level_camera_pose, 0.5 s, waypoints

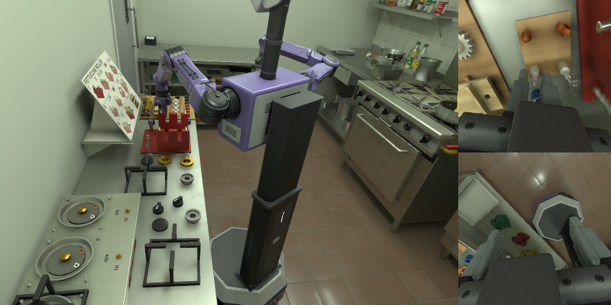R 229 523 1548, 0 100 0, 94 0 -34, 94. L -298 719 1404, 0 100 0, -29 0 -96, 19. Base. Camera 771, 5 55 83, 100 -9 0
R557631637500600500594500466094 L425680601500600500471500404019 B500500500

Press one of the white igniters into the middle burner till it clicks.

L425680601500600500471500404000
